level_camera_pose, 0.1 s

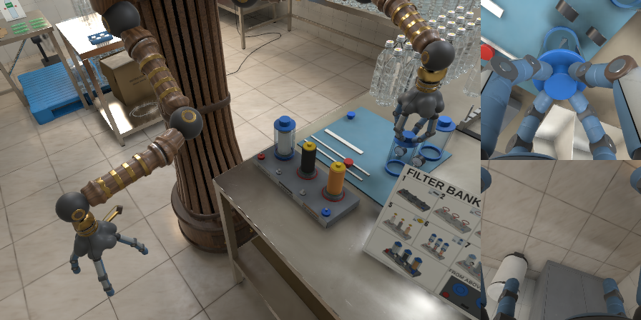R -504 931 532, 0 100 0, 27 0 -96, 195, tips 0 -110 179, 109 0 179, 0 109 179, -109 0 179. L 516 739 851, -1 100 0, 88 1 47, 35, tips 0 27 179, 27 0 178, 0 -28 179, -28 0 178. Base. Camera 924, -6 69 72, 100 8 0
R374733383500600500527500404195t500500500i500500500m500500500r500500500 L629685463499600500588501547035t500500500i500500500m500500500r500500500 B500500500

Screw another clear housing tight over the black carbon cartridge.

L627679463500600500585500552021t500480490i474501485m500528485r526500486
